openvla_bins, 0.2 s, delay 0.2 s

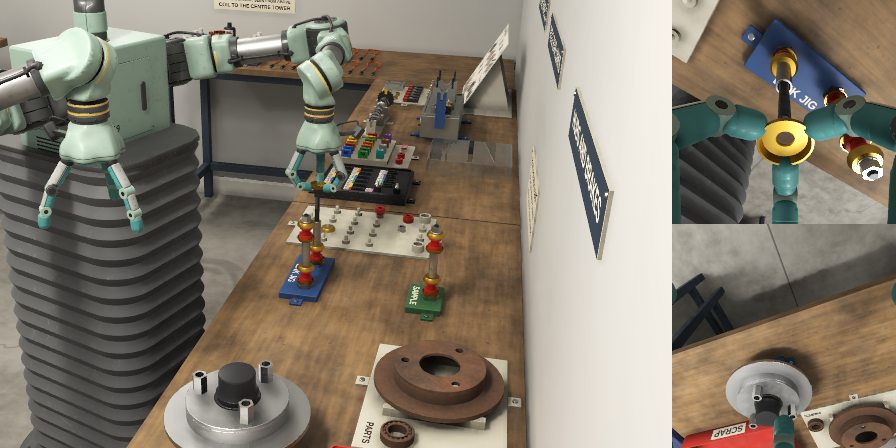R -371 -19 1234, -3 91 40, 88 -17 44, 142, tips 0 -82 147, 71 41 147, -71 41 147. L -38 -71 1634, -3 92 40, 83 25 -50, 28, tips 0 22 131, 19 -10 131, -20 -10 131. Base. Camera 776, 3 -91 -40

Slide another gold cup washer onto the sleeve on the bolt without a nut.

128 128 128 128 128 128 255 128 128 128 128 128 128 128 128 128 128 138 132 128 128 128 23 128 128 127 129 129 128 128 128 128 128 128 128
